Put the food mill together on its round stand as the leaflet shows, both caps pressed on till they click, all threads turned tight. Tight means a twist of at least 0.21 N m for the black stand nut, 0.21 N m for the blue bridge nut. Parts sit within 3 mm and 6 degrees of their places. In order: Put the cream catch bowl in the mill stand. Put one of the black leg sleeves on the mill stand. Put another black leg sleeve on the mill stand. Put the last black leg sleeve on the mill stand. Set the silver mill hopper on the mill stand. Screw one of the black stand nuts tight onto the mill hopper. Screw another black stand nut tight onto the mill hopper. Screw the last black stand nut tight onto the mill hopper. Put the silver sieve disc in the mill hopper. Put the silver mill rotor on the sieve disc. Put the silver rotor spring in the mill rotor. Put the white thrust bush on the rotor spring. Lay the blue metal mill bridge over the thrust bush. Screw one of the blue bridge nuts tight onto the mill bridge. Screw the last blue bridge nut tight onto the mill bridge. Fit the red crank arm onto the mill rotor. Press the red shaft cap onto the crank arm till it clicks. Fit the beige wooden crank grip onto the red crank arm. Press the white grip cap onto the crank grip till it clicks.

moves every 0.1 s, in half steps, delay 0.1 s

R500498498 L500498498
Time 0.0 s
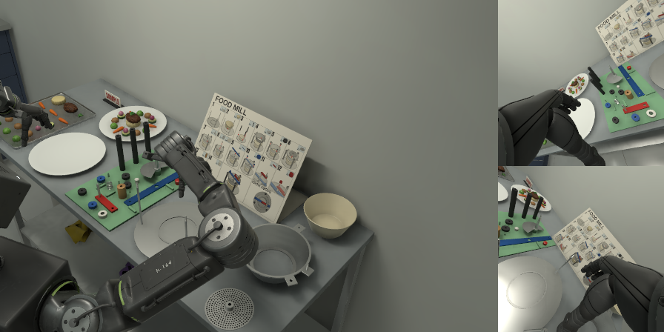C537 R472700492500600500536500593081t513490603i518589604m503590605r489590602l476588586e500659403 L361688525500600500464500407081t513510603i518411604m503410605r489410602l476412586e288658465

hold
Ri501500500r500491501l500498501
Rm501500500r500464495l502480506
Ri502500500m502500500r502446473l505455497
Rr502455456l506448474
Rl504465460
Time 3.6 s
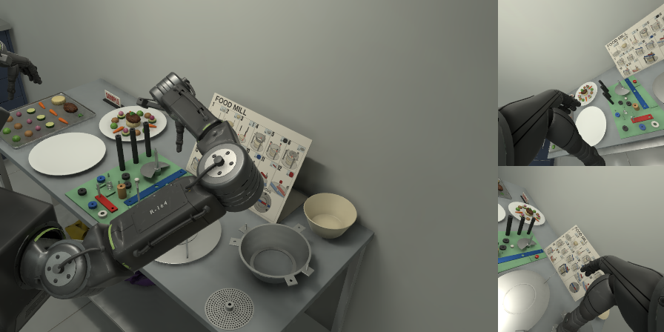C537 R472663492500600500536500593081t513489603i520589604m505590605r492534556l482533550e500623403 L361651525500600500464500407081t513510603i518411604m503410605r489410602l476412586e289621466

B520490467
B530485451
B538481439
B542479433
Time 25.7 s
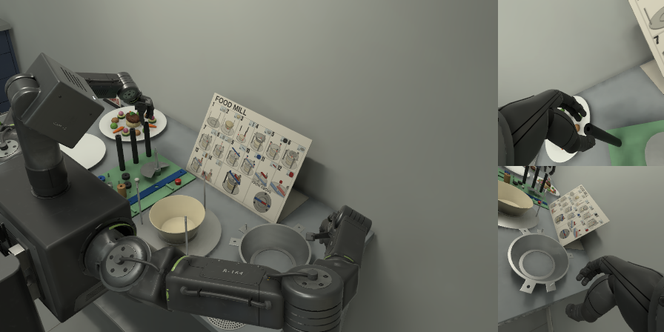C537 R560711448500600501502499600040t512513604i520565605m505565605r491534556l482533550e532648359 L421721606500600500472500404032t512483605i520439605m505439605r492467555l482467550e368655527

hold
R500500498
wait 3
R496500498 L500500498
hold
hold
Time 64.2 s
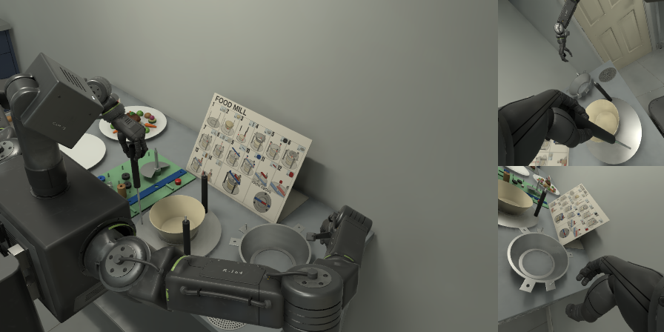C537 R560711448500600501502499600040t512513604i520565605m505565605r491534556l482533550e532647359 L430695514502600499407502536012t513473605i520448605m505449605r491465547l482465543e335655514

L500544498
L500564498
L498580498
L498592498
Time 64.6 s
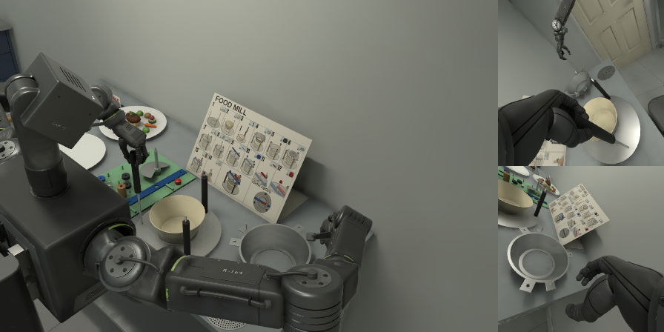C537 R560711448500600501502499600040t512513604i520565605m505565605r491534556l482533550e532647359 L430703514502600499407502536012t513473605i520448605m505449605r491465547l482465543e335657514

L498596498500500500500
L498596498t500488497r500499500
L498590496e518510514
L498580496e520508514
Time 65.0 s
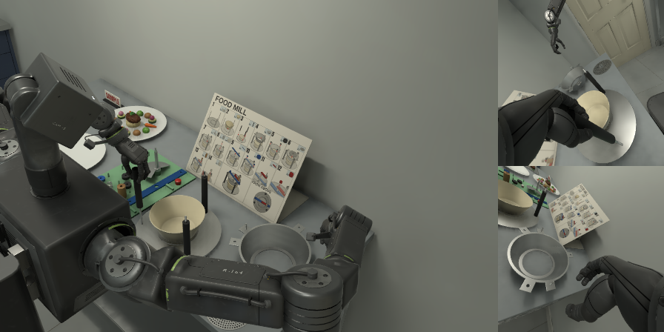C537 R560711448500600501502499600040t512513604i520565605m505565605r491534556l482533550e532647359 L430718514502600499407502536012t513473605i520448605m505449605r491464547l482465543e337659515

L498570498
L498558498
L498546498
L498532498
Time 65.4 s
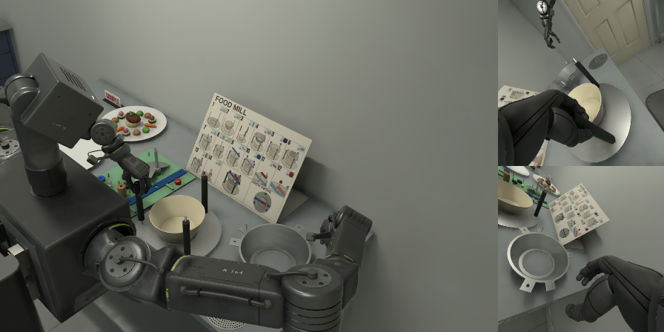C537 R560711448500600501502499600040t512513604i520565605m505565605r491534556l482533550e532647359 L430730514502600499407502536012t512473605i520448605m505449605r491464547l482465543e340661517

L498520498
L498510498
hold
hold
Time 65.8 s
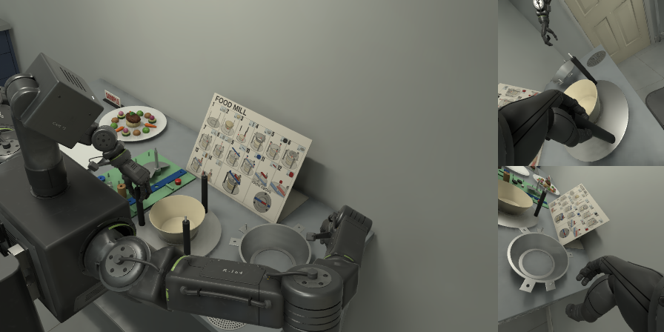C537 R560711448500600501502499600040t512513604i520565605m505565605r491534556l482533550e532647359 L430733514502600499407502536012t512473605i520448605m505449605r491464547l482465543e341661517

hold
Lt501494498i499503499m500503498
Lt501500500i500501500m500501500
Lt500501500i500499500m500499500
Lt500501500i500498500m500498500
Lt500502500i500497500m500497500
Lt500503500i500497500m500497500
Lt500508500i500492500m500492500r500500501l500501501
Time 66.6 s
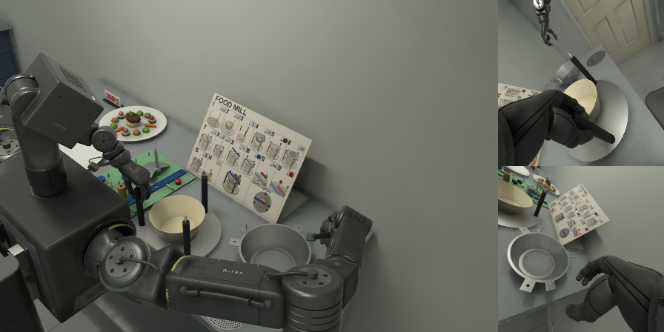C537 R560711448500600501502499600040t512513604i520565605m505565605r491534556l482533550e532647359 L430733514502600499407502536018t512476605i520445605m505445605r491464547l482465543e340661517

Lt500512500i500489500m500488500r500503503l500502505
Lm500491500r500502505
Lt500506499m500495500r500501503l500501502
Lr500500502l501500501
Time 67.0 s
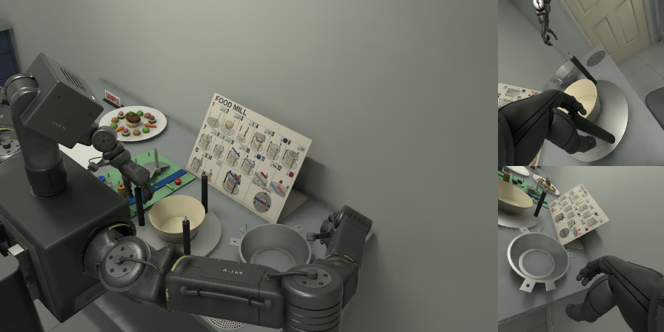C537 R560711448500600501502499600040t512513604i520565605m505565605r491534556l482533550e532647359 L430733514502600499407502536040t512487605i521434606m505435605r492466551l482467547e340661517

Lr500500502l501500501
Li499500500l500500502
hold
R496498500500498500500 L500492498r500500502l500500502
R490498503500496500500 L500482498
R483504510500490500500e505514509 L500456498500502498500r500500502
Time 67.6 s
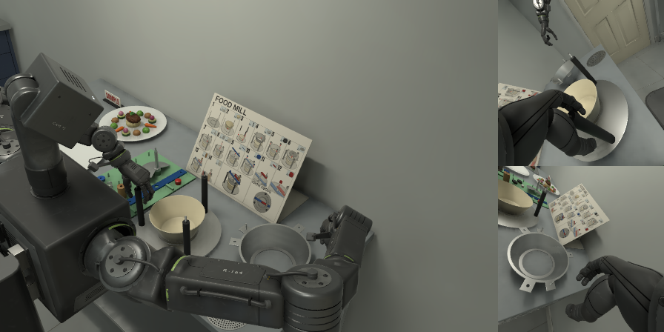C537 R560711448500600501502499600040t512513604i520565605m505565605r491534556l482533550e532647360 L430733514502600499407502536041t512487604i520434606m505435605r492466554l482467550e340661517

R474518517502482502500 L504426498502506496500
R466532524504472504500 L515396494505512493500
R461546529504464504500 L535374492507516493500
R459558533504456504500 L563370487509520491500
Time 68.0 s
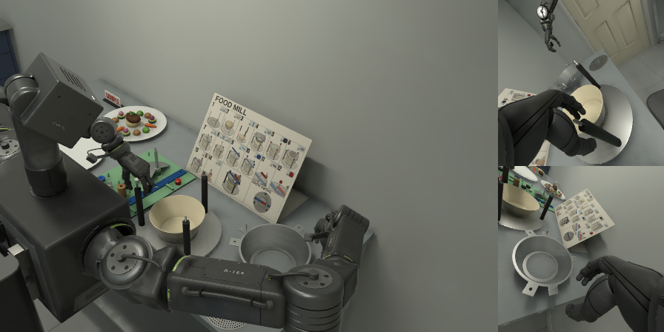C537 R556714451499600501491498600040t512513604i520565605m505565605r491534556l482533550e534650363 L432721514504600500408504540041t512487604i520434606m505435605r492466555l482467550e339659516

R461566533506452503500 L593384481509522489500e577458540
R463570530507450505500 L624412476511524489500e613454552
R467570526507452505500 L650446471511526487500e643458554
R472566521507456505500 L667480467512528485500e662470548
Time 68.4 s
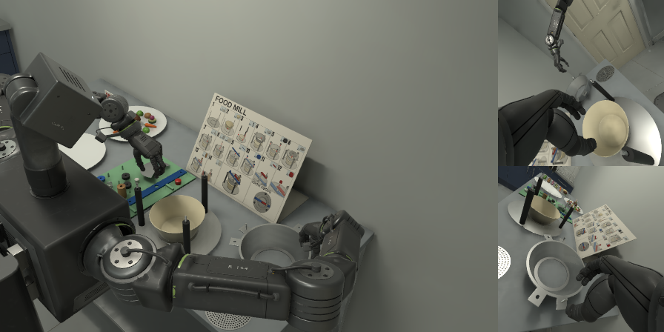C537 R550725457496600503465496594040t512513604i520565605m505565605r491534556l482533550e536657372 L447704511510599505414506551041t512487604i520434606m505435605r492466556l482467550e354652523

R477562515506462503500 L675510466512528485500
R483554510504470502500 L675534464512528483500
R489546505502478502500 L671554465514530482500
R492536503502486502500 L667570465514530482500e670554495
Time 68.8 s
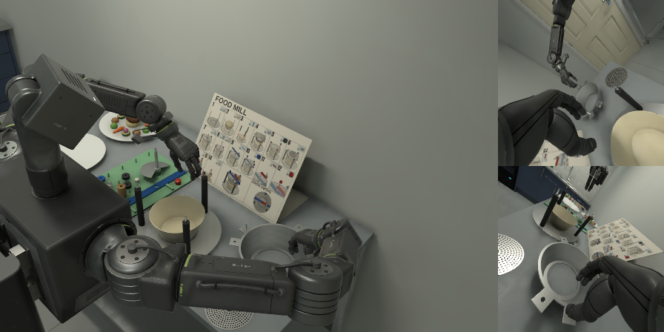C537 R547735459493600505447492584040t512513604i520565605m505565605r491534556l482533550e536663378 L475705507518598509424508564041t512487604i520434606m505435605r492466556l482467550e382652528

R496528500 L661584468514528482500e665568479
R498518498 L653594469512526483500e655582462
R498512498 L644604472512524485500e643598448
R498502498500500498500 L624604476510522485500e624598440
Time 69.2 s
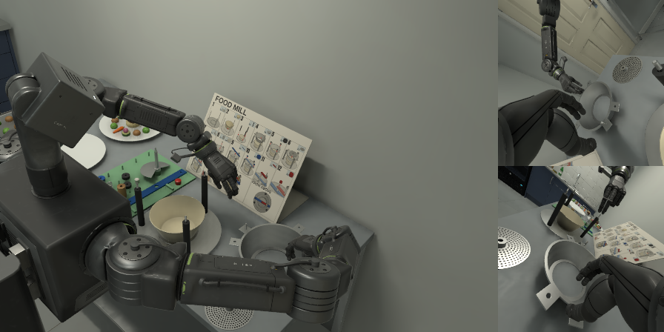C537 R546740460492600505443491582040t512513604i520565605m505565605r491534556l482533550e536666380 L498716503526596512434509575041t512487604i520434606m505435605r492466556l482467550e401660526

L598604479509518487500e602592438
L569592486507512489500
L541576491505508493500
L520558496
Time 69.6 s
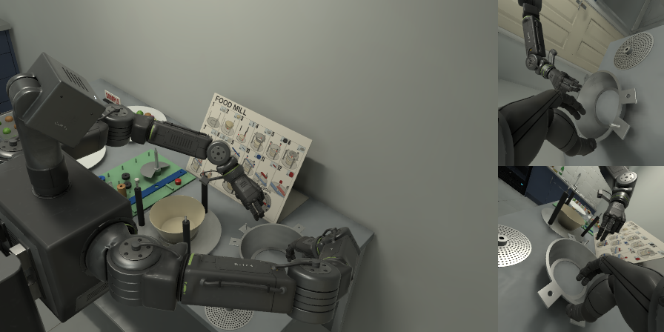C537 R547740459492600505443491582040t512513604i520565605m505565605r491534556l482533550e536666380 L517731499534593512444509582041t512487604i520434606m505435605r492466556l482467550e419674517

R496498500 L504542498504502498500
L498524500
L496514500
hold
